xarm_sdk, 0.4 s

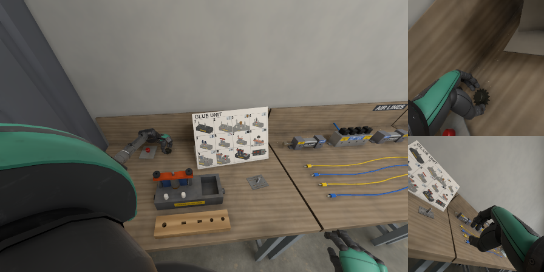R 365 -168 184, 70 11 -71, 65 31 69, 19, tips 15 30 124, 24 64 125, 6 64 125, -10 40 66, -22 39 59. L 480 603 22, 0 0 -100, -96 -29 0, 42, tips 15 -18 124, 24 -75 125, 6 -75 125, -10 -40 66, -22 -39 59. Base. Head 34 40. Camera 73 48 667, 63 44 -64, 56 -83 0
right.set_servo_cartesian([365.2, -168.2, 184.2, 135.6, 8.3, 107.1])
right.set_gripper_position(172)
right.move_thumb(15.0, 29.6, 124.2)
right.move_index(23.9, 63.8, 124.9)
right.move_middle(6.5, 64.1, 125.3)
right.move_ring(-9.8, 40.1, 66.2)
right.move_little(-21.5, 39.4, 59.2)
left.set_servo_cartesian([480.5, 603.4, 22.3, -179.7, -0.1, -73.1])
left.set_gripper_position(369)
left.move_thumb(15.5, -18.4, 124.2)
left.move_index(23.7, -75.0, 125.2)
left.move_middle(5.8, -75.3, 124.9)
left.move_ring(-9.7, -40.0, 65.6)
left.move_little(-21.5, -39.4, 59.1)
base.move(0.0, 0.0, 0.0)
head.move(34.4, 39.6)

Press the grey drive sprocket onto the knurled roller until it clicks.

right.set_gripper_position(175)
right.move_ring(-9.9, 40.0, 65.9)
right.move_little(-21.5, 38.9, 59.2)
left.set_servo_cartesian([480.6, 603.5, 22.4, -179.7, -0.1, -73.1])
left.set_gripper_position(263)
left.move_thumb(14.6, -25.0, 124.2)
left.move_index(23.6, -67.1, 125.2)
left.move_middle(6.6, -68.9, 124.9)
left.move_ring(-9.8, -39.9, 65.9)
left.move_little(-21.1, -39.5, 59.2)
base.move(0.0, 0.1, 0.0)
head.move(34.3, 39.6)
